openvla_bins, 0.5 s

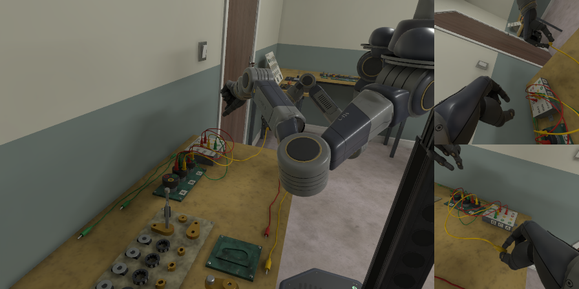R 207 -73 1165, -22 97 1, -95 -22 24, 1, tips 14 35 124, 17 56 125, 7 46 63, -10 42 56, -22 41 51. L 32 -116 959, -52 56 64, -19 66 -73, 7, tips 15 -31 124, 16 -63 125, 7 -43 74, -10 -40 66, -22 -39 60. Base. Camera 1333, 6 -91 -40

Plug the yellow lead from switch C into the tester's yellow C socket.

96 120 107 92 67 132 0 128 128 128 128 128 128 128 128 128 128 128 128 128 128 128 131 109 159 128 128 128 21 128 128 128 128 128 128 128 128 128 128 128 128 128 128 128 128 128 128
